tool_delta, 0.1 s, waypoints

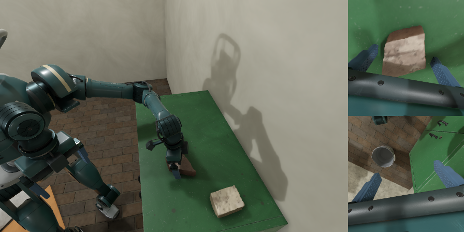R -293 444 236, 0 100 0, 55 0 83, 110. L 22 601 375, 18 98 0, 14 -2 99, 110. Camera 624, 0 68 73, 100 0 0

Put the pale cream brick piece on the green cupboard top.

R500500500 L488480441499491492500
